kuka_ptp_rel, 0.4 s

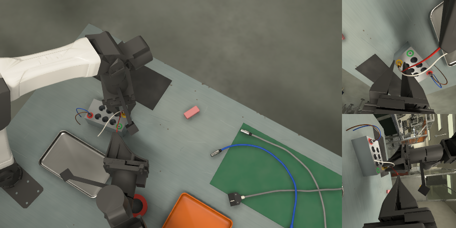R joints 67 17 141 -61 124 94, 304 119 123, 84 54 -11, 9 6 99, 0. L joints 17 20 94 66 90 69, 376 162 66, 0 0 -100, -79 61 0, 22. Camera 198 -151 962, 27 23 -94, 64 -77 0

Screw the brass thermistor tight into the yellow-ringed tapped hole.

L: PTP_REL {A1 -0.33, A2 -5.72, A3 7.64, A4 -1.74, A5 -0.07, A6 36.68}
L: GRIP(13.7)
